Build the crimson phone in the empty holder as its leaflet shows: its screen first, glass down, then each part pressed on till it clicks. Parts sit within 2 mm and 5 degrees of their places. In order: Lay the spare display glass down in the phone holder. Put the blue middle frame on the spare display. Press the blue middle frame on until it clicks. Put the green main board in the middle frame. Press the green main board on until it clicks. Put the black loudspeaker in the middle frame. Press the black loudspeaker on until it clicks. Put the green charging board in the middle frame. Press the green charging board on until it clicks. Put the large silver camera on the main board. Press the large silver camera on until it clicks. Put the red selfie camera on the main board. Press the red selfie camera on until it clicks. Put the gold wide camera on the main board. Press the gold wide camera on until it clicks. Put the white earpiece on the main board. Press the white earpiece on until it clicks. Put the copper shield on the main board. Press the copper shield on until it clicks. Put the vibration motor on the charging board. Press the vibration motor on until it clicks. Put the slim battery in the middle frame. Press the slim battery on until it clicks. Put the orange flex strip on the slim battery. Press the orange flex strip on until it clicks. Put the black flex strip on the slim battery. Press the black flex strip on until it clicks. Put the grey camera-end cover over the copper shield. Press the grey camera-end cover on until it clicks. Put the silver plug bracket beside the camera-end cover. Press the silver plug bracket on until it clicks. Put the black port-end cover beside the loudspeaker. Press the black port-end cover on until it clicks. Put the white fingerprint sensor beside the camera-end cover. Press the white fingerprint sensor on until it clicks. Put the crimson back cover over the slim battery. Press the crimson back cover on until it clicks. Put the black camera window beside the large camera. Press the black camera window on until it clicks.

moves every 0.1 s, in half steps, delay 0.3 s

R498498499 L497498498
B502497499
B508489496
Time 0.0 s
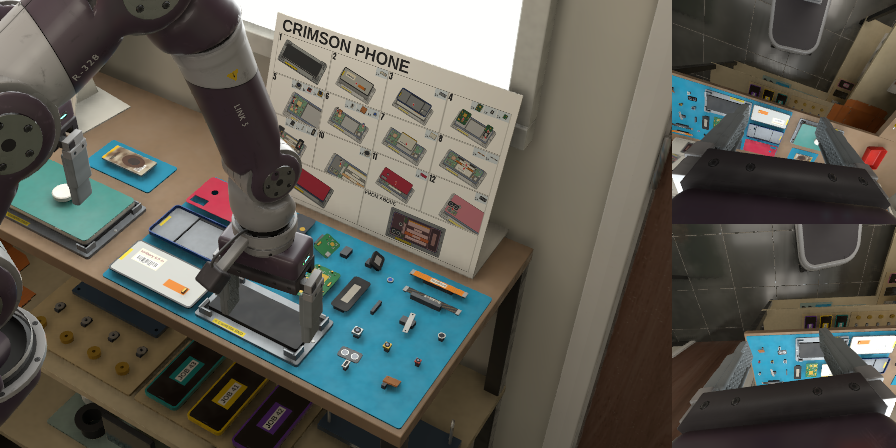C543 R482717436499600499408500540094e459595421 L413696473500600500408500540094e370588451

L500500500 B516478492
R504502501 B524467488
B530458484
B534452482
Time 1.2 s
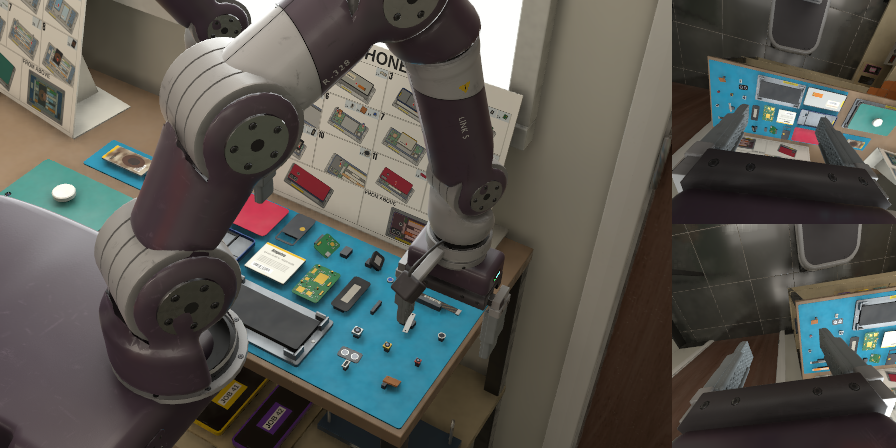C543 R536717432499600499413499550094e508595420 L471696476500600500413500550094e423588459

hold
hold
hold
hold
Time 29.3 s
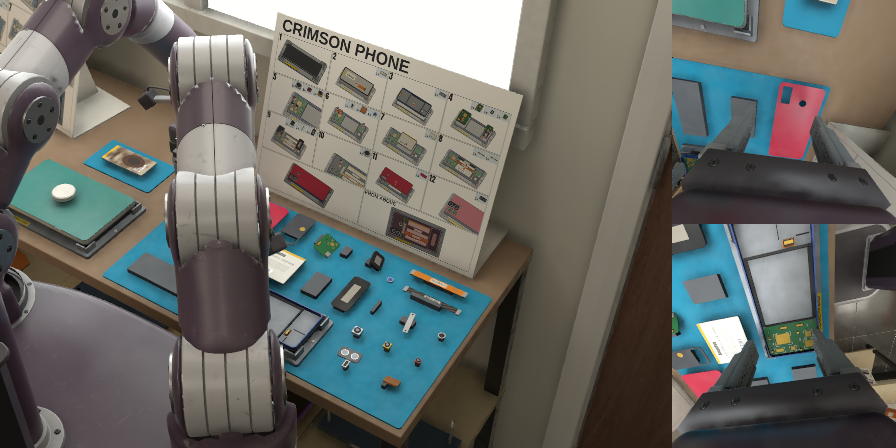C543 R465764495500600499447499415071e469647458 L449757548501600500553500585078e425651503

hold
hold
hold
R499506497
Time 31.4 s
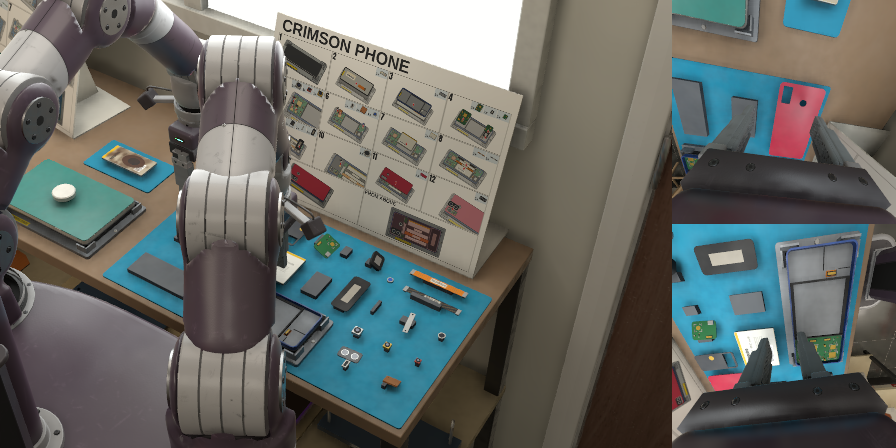C543 R483762502499600499455499411037e482649460 L449756548501600500553499585078e425651503

R597506536501486498500
R586508532502486497500
R563506523502488497500
R540502514501490498500
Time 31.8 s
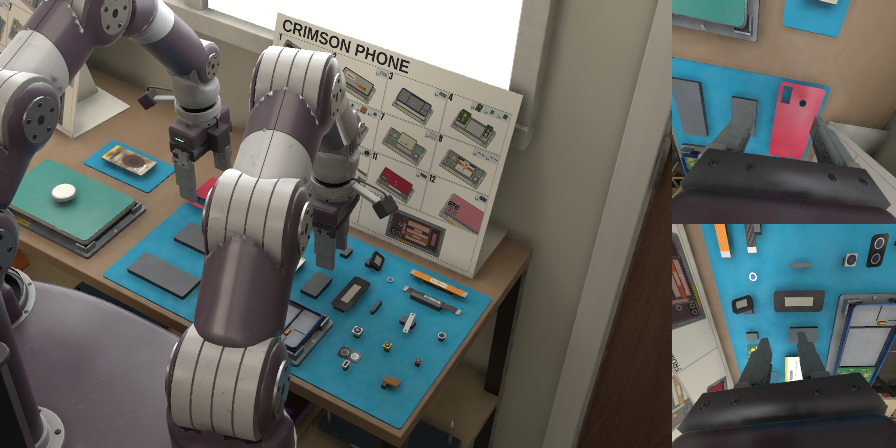C543 R503762509499600499463498407037e491654462 L449756548501600500553499585078e425651503

R519500507
hold
hold
hold
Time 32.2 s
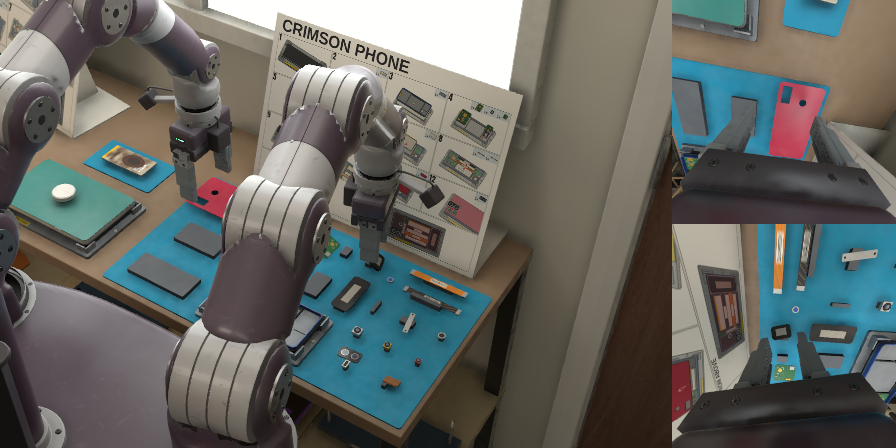C543 R518763515500600498472498404037e499662464 L449756548501600500553500585078e425651503

hold
R497510498
R494520499503500499500
R494524499
R497522498
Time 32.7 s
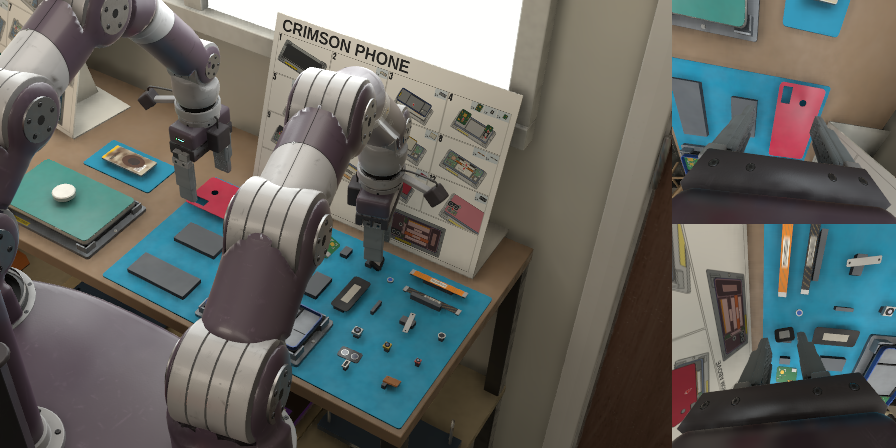C543 R518763515500600499472499404037e499662464 L449756548501600500553500585078e425651503

R498522496
R499518497
R500514500
R500508500
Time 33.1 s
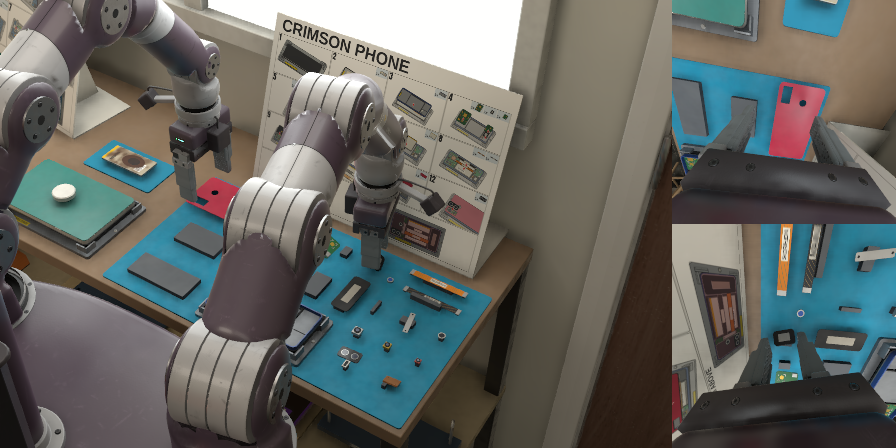C543 R517769515500600500472500404037e499665466 L449756548501600500553500585078e425651503

R499504497
hold
hold
R501498498500500500497
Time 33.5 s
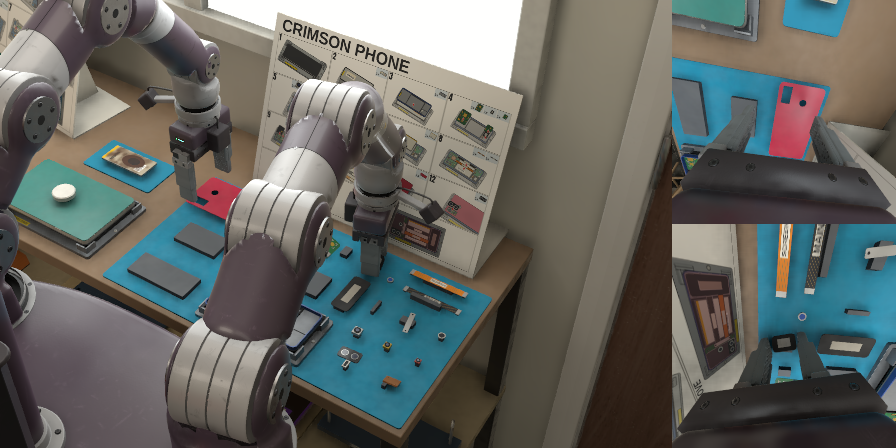C543 R517772515500600500472500404037e499667466 L449757548500600500553500585078e425651503

R500498500500500500496
hold
R499498497500500500497
hold
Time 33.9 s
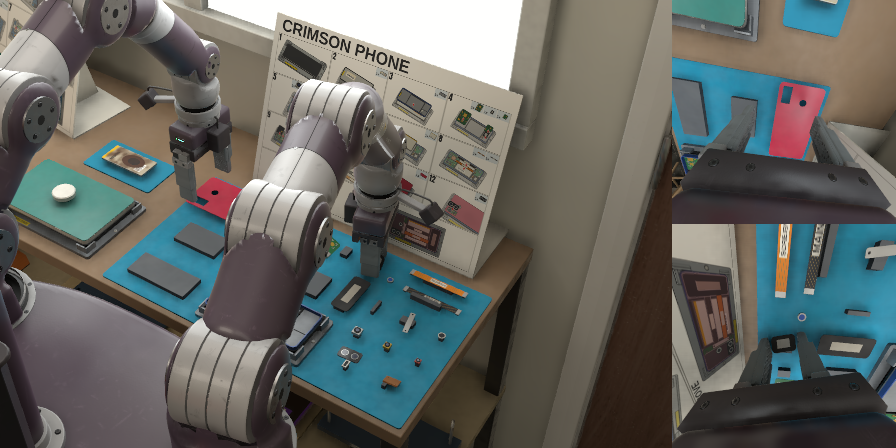C543 R517772515500600500472500404033e499667466 L449756548501600500553500585078e425651503

R499498497500500500497
hold
hold
R499498497500500500496
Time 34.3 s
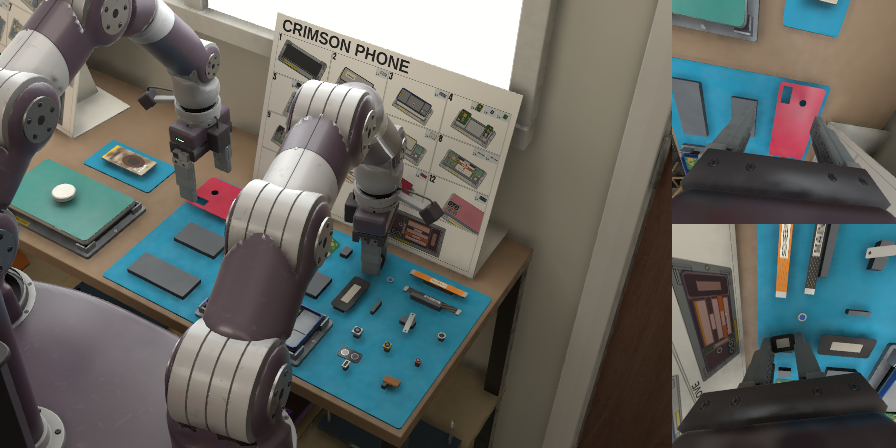C543 R517772515500600500472500404030e499667466 L449756548500600500553500585078e425651503

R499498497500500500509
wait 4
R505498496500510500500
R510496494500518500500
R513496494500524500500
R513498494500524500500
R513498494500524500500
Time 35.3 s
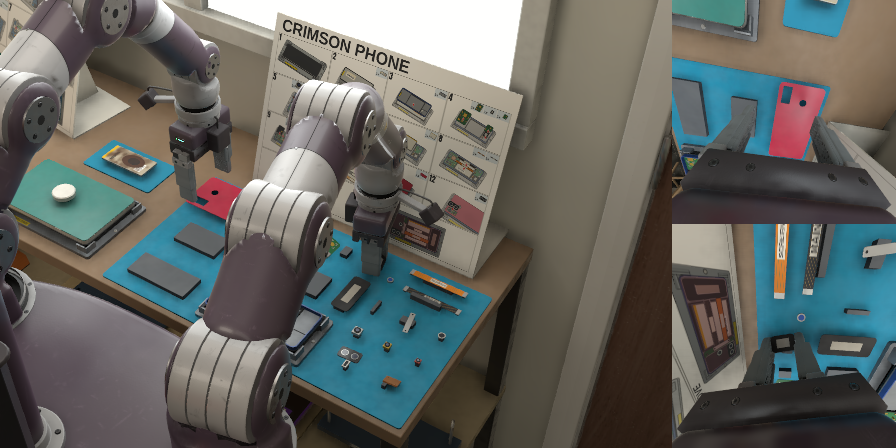C543 R518772515500600499466499406030e500667466 L449757548501600500553500585078e425651503

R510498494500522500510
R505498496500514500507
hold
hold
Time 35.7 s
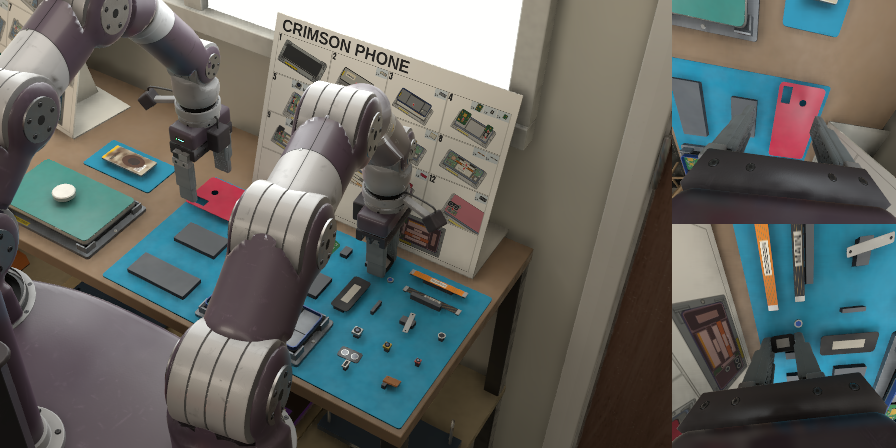C543 R520771514500600499452499412036e501667466 L449757548500600500553500585078e425651503

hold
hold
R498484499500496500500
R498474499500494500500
